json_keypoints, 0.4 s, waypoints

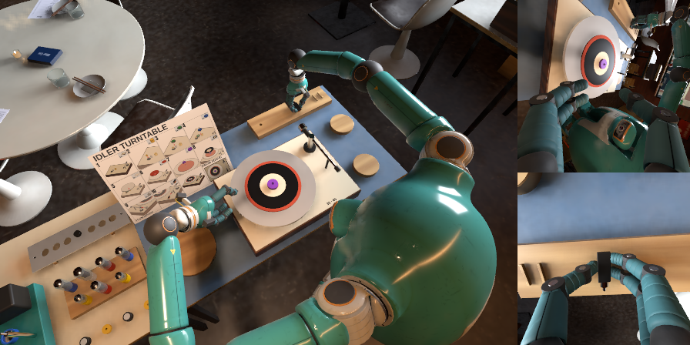R 600 -385 46, -11 3 -99, 34 94 -1, 11, tips 0 -14 144, 12 15 146, -12 13 146. L 430 188 281, -4 -77 -64, -2 -64 77, 44, tips 0 31 145, 12 -30 147, -12 -30 146. Base. Camera 112 384 1063, 35 -35 -87, -76 -65 -4
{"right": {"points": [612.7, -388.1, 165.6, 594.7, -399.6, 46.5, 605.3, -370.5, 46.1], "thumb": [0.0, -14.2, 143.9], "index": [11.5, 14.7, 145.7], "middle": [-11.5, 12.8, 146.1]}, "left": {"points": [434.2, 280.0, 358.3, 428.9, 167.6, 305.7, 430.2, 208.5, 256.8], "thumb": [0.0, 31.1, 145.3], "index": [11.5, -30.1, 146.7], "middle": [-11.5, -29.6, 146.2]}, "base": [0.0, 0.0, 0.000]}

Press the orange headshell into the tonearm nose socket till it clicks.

{"right": {"points": [612.6, -388.0, 190.6, 596.5, -394.5, 71.4, 603.4, -375.4, 71.2], "thumb": [0.0, 19.1, 122.9], "index": [11.5, -13.3, 131.7], "middle": [-11.5, -16.2, 130.1]}, "left": {"points": [433.9, 280.1, 358.5, 428.7, 167.8, 305.9, 430.0, 208.6, 257.1], "thumb": [0.0, 31.4, 145.6], "index": [11.5, -29.7, 145.9], "middle": [-11.5, -29.8, 146.1]}, "base": [-0.1, 0.0, 0.000]}
